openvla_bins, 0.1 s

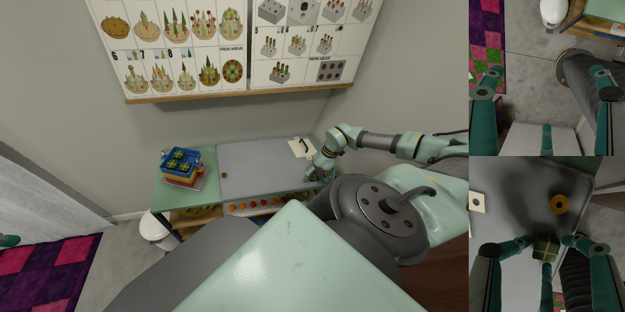R 373 89 726, 0 67 74, -11 74 -67, 56, tips 0 -36 147, 31 18 147, -31 18 146. L -442 194 227, 0 67 74, 64 -57 51, 142, tips 0 82 147, 71 -41 147, -71 -41 147. Base. Head -39 48. Camera 635, 0 -67 -74

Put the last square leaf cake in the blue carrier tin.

128 128 128 128 128 128 87 128 130 128 126 127 128 130 127 128 128 128 128 128 128 128 255 128 128 128 128 128 128 128 128 128 128 128 128 128 128
